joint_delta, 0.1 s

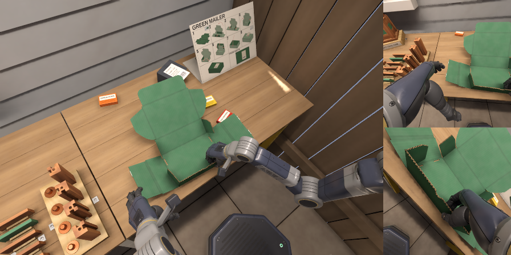R joints -38 22 11 90 -12 -87 16, 466 -9 36, -20 -3 -98, 97 14 -20, 0, tips 17 41 124, 21 56 122, 5 52 124, -13 54 122, -28 56 110. L joints 45 33 -18 110 39 -106 24, 466 283 211, 2 -49 -87, -95 -27 13, 96, tips 15 23 117, 21 -117 118, 4 -118 119, -13 -118 114, -28 -113 96. Torso joints 621. Base. Camera 330 335 896, 33 -39 -86, -67 -74 7

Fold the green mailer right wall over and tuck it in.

R501499501504503492498500t498522490i500496499m500490494r500500500 L434504465473440552555500l499498498 B500500500
